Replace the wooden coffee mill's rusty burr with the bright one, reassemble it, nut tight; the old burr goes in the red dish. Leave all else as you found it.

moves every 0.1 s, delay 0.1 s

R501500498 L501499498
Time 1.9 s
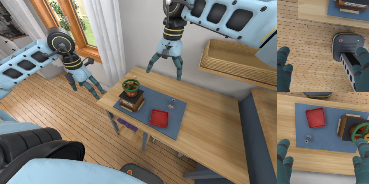C548 R527563337500600500408500538112t519434631i519566631m481566631r481434631e564520271 L440586331500600500592500462112t519566631i519434631m481434631r481566631e384556285 E523547

B500502504
B501508514
B503517527
L497501500 B504526540
B504534552
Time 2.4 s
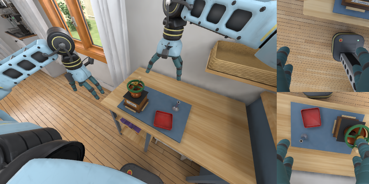C547 R526563337500600500408500538112t519434631i519566631m481566631r481434631e564520270 L439585331500600500592500462112t519566631i519434631m481434631r481566631e384556287 E522547

B504540562
B504544569
R499498497 B504546574
B504547576
B504547576
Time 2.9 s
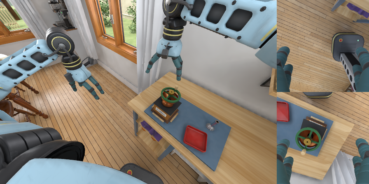C548 R526563337500600500408500538112t519434631i519566631m481566631r481434631e568520267 L439586330500600500592500462112t519566631i519434631m481434631r481566631e388556286 E522547

B504546572
B504542567
B504537558
B504530548
B503523536
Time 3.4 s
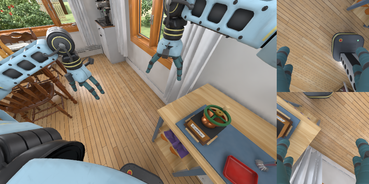C548 R527563337500600499408501538112t519434631i519566631m481566631r481434631e568519268 L440586330501600500592499462112t519566631i519434631m481434631r481566631e387556285 E523547

B502514523
B501506510
hold
hold
hold
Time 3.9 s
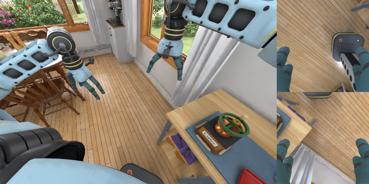C548 R527563337500600500408500538112t519434631i519566631m481566631r481434631e565520271 L440585330500600500592500462112t519566631i519434631m481434631r481566631e384556285 E523547

hold
hold
hold
hold
hold
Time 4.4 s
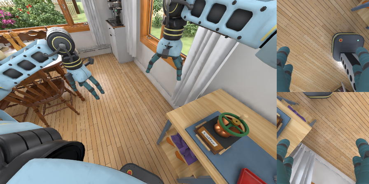C548 R527563337500600500408500538112t519434631i519566631m481566631r481434631e564520271 L440586330500600500592500462112t519566631i519434631m481434631r481566631e384556285 E523547

E493500
E472501
E441502
E408503
E379504
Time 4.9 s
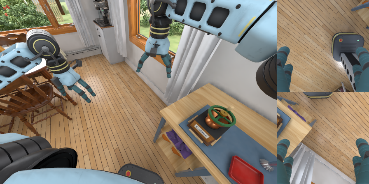C548 R511563340500600500403500525112t519434631i519566631m481566631r481434631e558520280 L426586321500600500597500475112t519566631i519434631m481434631r481566631e377556268 E514548

E359505
E350505
E354505
E370504
E396504
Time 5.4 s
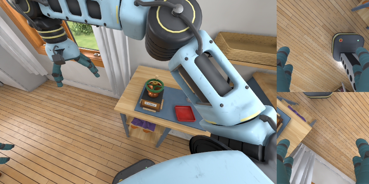C549 R435563320500600500412500453112t519434631i519566631m481566631r481434631e510519307 L385585249500600500588500547112t519566631i519434631m481434631r481566631e384555177 E472549

E431502
hold
hold
hold
hold
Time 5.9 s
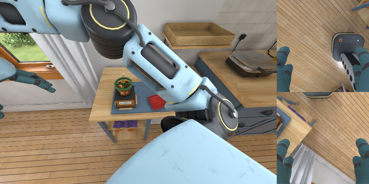C550 R411563297500600500430500429112t519434631i519566631m481566631r481434631e487519307 L385585213500600500570500571112t519566631i519434631m481434631r481566631e406555145 E454550

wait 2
R504500502500499500500t500501500i500499500m500499500r500501500
R514503511500495500500t500512500i500488500m500488500r500512500
R528506523500489501500
R541510535500480501500t500511500i500489500m500489500r500511500
R550512543500473500500t500511499i500490499m500490499r500510499
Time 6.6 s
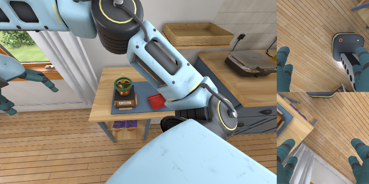C550 R416564301500600500435500424095t519445631i519556632m481556632r481444632e490518312 L385585213500600500570500572112t519566631i519434631m481434631r481566631e407555145 E454550

R555513546500467500500t500511500i500489500m500489500r500510500
R556514547500463499500t500511500i500489500m500489500r500511500
R556515547500460499500t500512500i500489500m500489500r500511500
R556516547500458499500t500512500i500489500m500489500r500511500
R556516547500457499500t500512500i500489500m500489500r500511500
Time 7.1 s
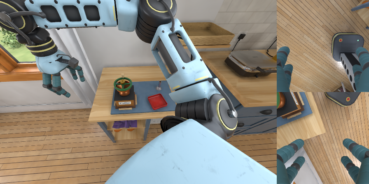C550 R436570319499600500478500402064t519462631i519541631m481541631r481459631e510519330 L385585213500600500570500572112t519566631i519434631m481434631r481566631e407555144 E454550

R556517548501456499500t500510500i500489500m500489500r500511500
R555518548501457499500t500505500i500490500m500490500r500511500
R555519548501459499500t500504500i500495500m500495500r500505500e552521515
R554521547500463499500e551520510
R553522545500467499500t500507499i500491498m500491498r500508498e548522507
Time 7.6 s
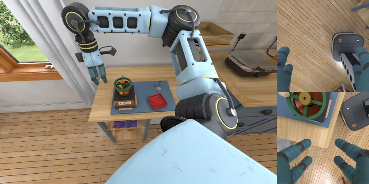C550 R458577338499600500536500407040t519473631i519529632m481529632r481472632e533528341 L385585213500600500570500572112t519566631i519434631m481434631r481566631e406555144 E454550

R544525537501475499500t500501500i500497500m500497500r500502500e539521504
R533525527501482499500t500499500i500499500m500499500
R520519516
hold
hold
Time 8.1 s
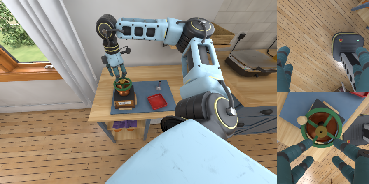C550 R472586351500600500562500422035t519474631i519526631m481526631r481474631e548536342 L385585213500600500570500572112t519566631i519434631m481434631r481566631e406555144 E454550

hold
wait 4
R502499499
hold
hold
R501499500
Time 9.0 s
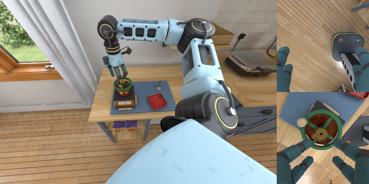C550 R473586351500600500562500422036t519474631i519526631m481526631r481474631e549536343 L385585213500600500570500572112t519566631i519434631m481434631r481566631e406555144 E454550

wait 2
R500510501
R500521502
R500529503
R501531502
R501526501
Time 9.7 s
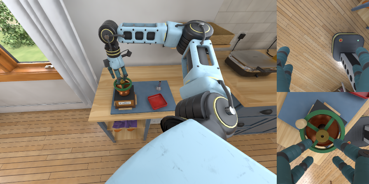C550 R473591352500600500562500422036t519474631i519526631m481526631r481474631e549538343 L385585213500600500570500572112t519566631i519434631m481434631r481566631e406555144 E454550

R501521499
R501512499
R501506499
hold
hold
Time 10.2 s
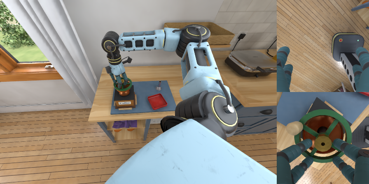C550 R473599352500600500562500422036t519474631i519526631m481526631r481474631e549540344 L385585213500600500570500572112t519566631i519434631m481434631r481566631e406555144 E454550

hold
R501500499499499500500t500505500i500495500m500495500r500506500
hold
R502499499499498500500t500505500i500495500m500495500r500506500
Rt500505500i500495500m500495500r500506500
R502499500500498500500t500501500i500499500m500495500r500505500
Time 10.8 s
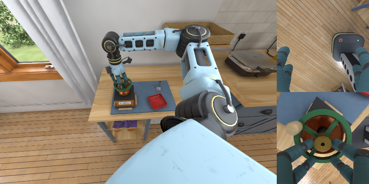C550 R473599352500600499563499422028t519478631i519522631m481522631r481479631e549541344 L385585213500600500570500572112t519566631i519434631m481434631r481566631e406555144 E454550

Rt500507498i500490497m500491497r500510497
R501500499500498500500t500519492i500472487m500474488r500526487
Rt500529485i500458474m500463475r500537474
R501499499500498500500t500529485i500458473m500468478r500531477
Rt500528486i500459475m500475483r500525483
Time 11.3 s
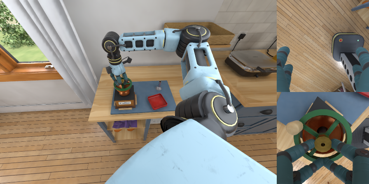C550 R473599352500600499565499424023t518481630i519520631m481506626r481496626e549541344 L385585213500600500570500572112t519566631i519434631m481434631r481566631e406555144 E454550

R502499499501497500500t500527487m500476484r500524484
R502499498501495501500i500460476r500523484
R503499498500489501500m500477485
R504499497500482500500t500526488i500461477r500522485
R505499497500474500500
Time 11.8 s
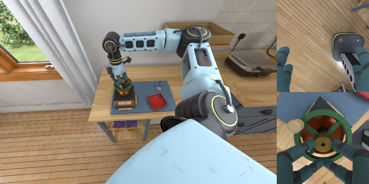C550 R473599351500600499571500430022t519481630i519520631m481506626r481496626e549541343 L385585213500600500570500572112t519566631i519434631m481434631r481566631e406555144 E454550

R506499496500468500500t500525488i500462478m500478486r500522486e504498499
R506499496500462501500
R507499496500457500500t499525489i500463479r500521487
R508499497501454500500m500479487r500521486
R508499498501455500500
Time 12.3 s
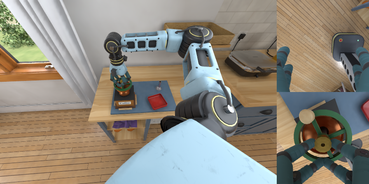C550 R475600350500600499596500471022t520481630i519520631m481506626r481496626e551541343 L385585213500600500570500572112t519566631i519434631m481434631r481566631e406555144 E454550

R507499499500467501500t499524489
hold
R503499499500493500500i500464480r500520487
hold
hold
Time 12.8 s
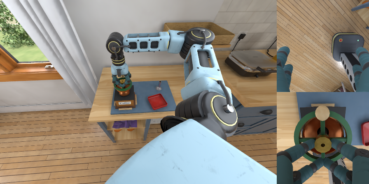C550 R477600350500600499600500506022t518481630i519520631m481506626r481496626e553542343 L385585213500600500570500572112t519566631i519434631m481434631r481566631e406555144 E454550

R501499499500500500500t500518493i500471487m500484491r500516491
R501499499500499500500t500506498i500490497m500494497r500505497
R501499499500500500500t500499500i500501500m500501500r500499500
R501498499t500497500i500503500m500503500r500497500
R501492499t500496500i500505500m500505500r500496500
R501484500500502500500t500493500i500507499m500512502r500486502
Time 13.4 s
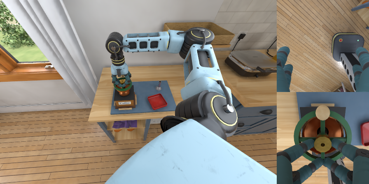C550 R477599350500600499600500507028t519478631i519522631m481509627r481493627e553542343 L385585213500600500570500572112t519566631i519434631m481434631r481566631e406555144 E454550

R501478502500509500500i500504500m500514504r500484504
R501476505500518500500t500498500i500501500m500513503r500486503
R500482508500537500500m500509502r500491502e498492499
R500490509500554500500m500505501r500495501e498493499
R500496509500566500500r500497501e498493499
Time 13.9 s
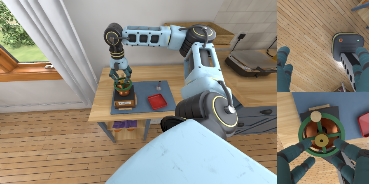C550 R476592352500600499598500482037t519473631i519526631m481524630r481477630e553540343 L385585213500600500570500572112t519566631i519434631m481434631r481566631e406555144 E454550

R500498508500572500500
R501499506500574500500
R501500503500574500500r500499500
R501500501500574499500
R501500500500575499500
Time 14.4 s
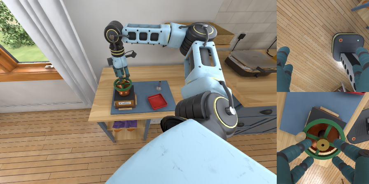C550 R476591355499600500538500407036t519473631i519526631m481525631r481474631e552539343 L385585213500600500570500572112t519566631i519434631m481434631r481566631e406555144 E454550

R501500499500575499500e498494499
R501500499500575500500
R501499499500574500500
R501500499500574500500
R501503500500574500500
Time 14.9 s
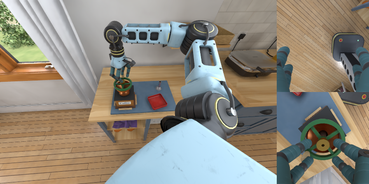C550 R476591355500600500439500421036t519473631i519526631m481525631r481474631e552537342 L385585213500600500570500572112t519566631i519434631m481434631r481566631e406555144 E454550

R501507500500571500500e499499500
R501513500500552500500e499499500
R501517499
R501518499
R501515499
